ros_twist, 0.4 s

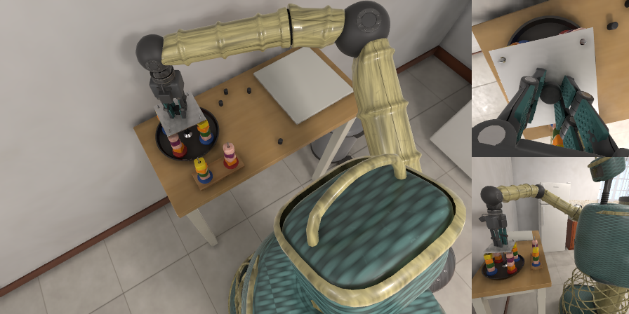R 622 268 165, 0 -1 -100, -22 -98 1, 25. Base. Camera 50 148 905, 44 -3 -90, -19 -98 -6

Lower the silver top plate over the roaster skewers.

twist: {linear: {x: 0.001, y: 0.000, z: 0.001}, angular: {x: 0.00, y: 0.00, z: 0.00}}
gripper: {position: 0.038}
cmd_vel: {linear: {x: 0.000, y: 0.000}, angular: {z: 0.000}}
